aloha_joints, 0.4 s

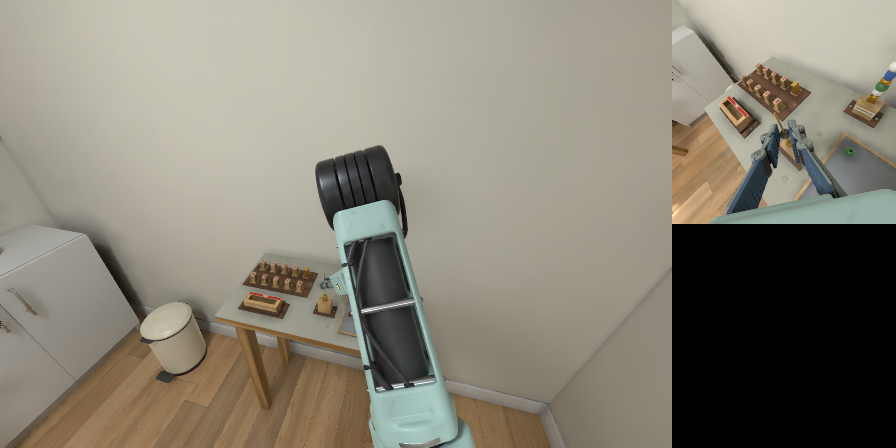R joints -6 40 -24 119 116 45 40, 620 -10 143, 66 34 -67, 45 -89 -1, 17. Torso joints 394. Base. Camera 7 112 754, 83 -21 -52, -25 -97 0
[-0.111, 0.694, -0.427, 2.073, 2.017, 0.784, 0.698, 0.12, 0.394, 0.000, 0.000, 0.000]

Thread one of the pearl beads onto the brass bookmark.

[-0.102, 0.795, -0.416, 2.056, 2.113, 0.830, 0.609, 0.09, 0.394, 0.000, 0.000, 0.000]
